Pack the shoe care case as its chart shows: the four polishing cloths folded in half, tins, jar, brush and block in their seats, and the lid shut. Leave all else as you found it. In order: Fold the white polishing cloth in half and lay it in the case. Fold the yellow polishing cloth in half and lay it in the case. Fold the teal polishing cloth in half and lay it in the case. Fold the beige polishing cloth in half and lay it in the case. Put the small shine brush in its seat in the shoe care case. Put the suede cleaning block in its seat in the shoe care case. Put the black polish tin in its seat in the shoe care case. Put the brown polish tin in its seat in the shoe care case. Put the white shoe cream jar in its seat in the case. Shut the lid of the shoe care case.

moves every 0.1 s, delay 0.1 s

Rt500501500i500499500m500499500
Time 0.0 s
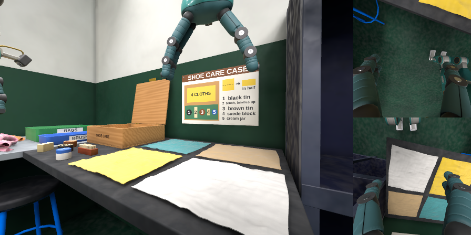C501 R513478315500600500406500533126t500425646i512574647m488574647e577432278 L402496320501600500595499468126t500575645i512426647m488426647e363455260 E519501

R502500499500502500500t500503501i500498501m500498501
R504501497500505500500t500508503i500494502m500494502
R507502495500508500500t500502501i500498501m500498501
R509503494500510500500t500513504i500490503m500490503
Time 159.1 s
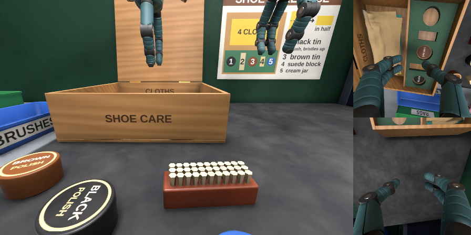C517 R552486328500600509502491600052t500465645i512534647m488534647e611435282 L489493332500600508501508400041t500529646i512472647m488471647e416447305 E500517

R535498474496500500500t500496500i500504500m500504500e524502470 L530504477496500500500t500503500i500497500m500497500
R534499476496500500500t500497500i500503500m500503500 L529504478496500500500
R530499479496500500500t500497500i500503500m500503500 L526504481496500500500
R524501484497500499500 L521504486497499500500
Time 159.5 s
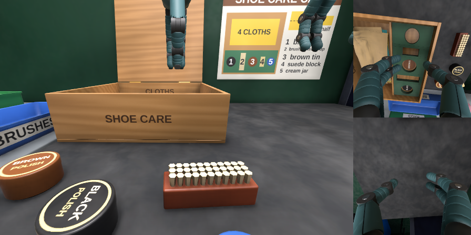C517 R567486317500600503502497600060t500461645i512538647m488538647e622437268 L502495322500600502501502400046t500532646i512469647m488469647e427447307 E500517

R515500491498500499500 L513502491
R506500496i500501500m500501500 L505501496499500499500
hold
hold
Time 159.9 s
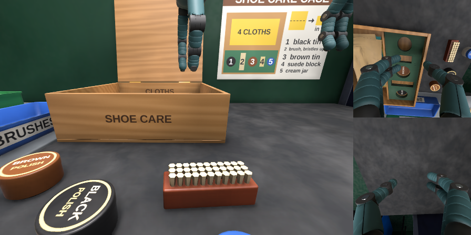C517 R573486313500600500502500600063t500459645i512539647m488539647e626438262 L506496318500600500502500400047t500532646i512469647m488468647e432448308 E500517

hold
hold
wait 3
B496500500
B485500500
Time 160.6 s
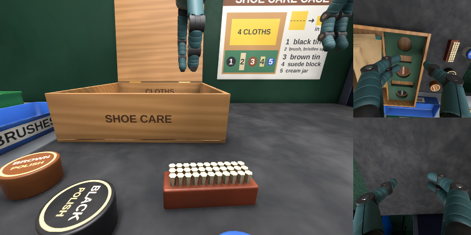C517 R573486313500600500502500600063t500459645i512540647m488540647e626438262 L506496319500600499502499400047t500532646i512469647m488468647e432448308 E500517

L499499499 B470500500
B456500500
B447500500
B445500500
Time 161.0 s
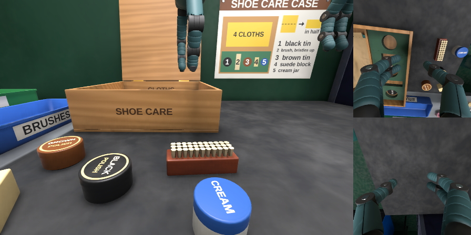C517 R573486313500600500502500600063t500459645i512540647m488540647e626438265 L506496319500600499502499400047t500532646i512469647m488468647e432448311 E500517

B448500500
B456500500
B469500500
B484500500
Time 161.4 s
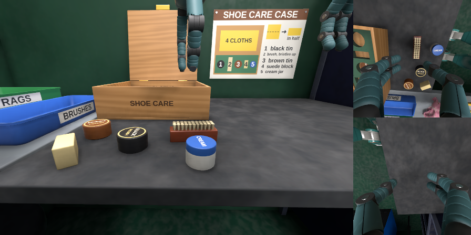C517 R573486313500600501502499600063t500459645i512540647m488540647e626438265 L506496319500600500502500400047t500532646i512469647m488468647e432448311 E500517

hold
hold
hold
hold
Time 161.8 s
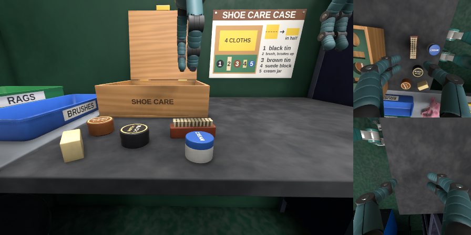C517 R573486313500600500502500600063t500459645i512540647m488540647e626438262 L506496319500600499502499400047t500532646i512469647m488468647e432448308 E500517

hold
hold
hold
L501505500
L502510499t500499500i500501500m500501500
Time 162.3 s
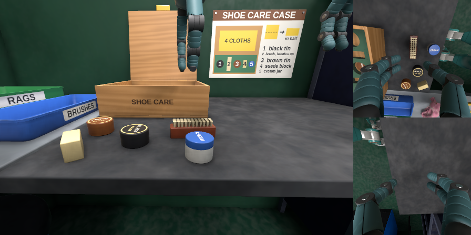C517 R573486313500600500502500600063t500459645i512540647m488540647e626438262 L506496319500600499502499400047t500532646i512469647m488468647e432448308 E500517

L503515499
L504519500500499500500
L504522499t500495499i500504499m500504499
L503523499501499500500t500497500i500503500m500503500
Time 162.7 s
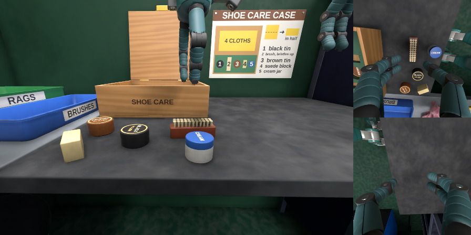C517 R573486313500600500502500600063t500459645i512540647m488540647e626438262 L507502318500600499503499400045t500532646i512469647m488469647e433451309 E500517

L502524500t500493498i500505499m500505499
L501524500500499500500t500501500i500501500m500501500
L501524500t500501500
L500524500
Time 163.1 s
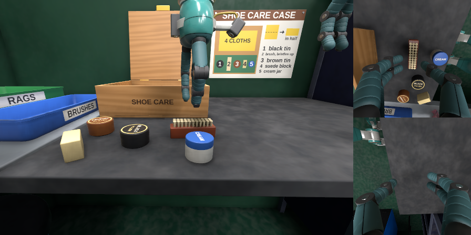C517 R573486313500600500502500600063t500459645i512540647m488540647e626438262 L508513318500600500504500400036t500527645i512473646m488473646e433457310 E500517

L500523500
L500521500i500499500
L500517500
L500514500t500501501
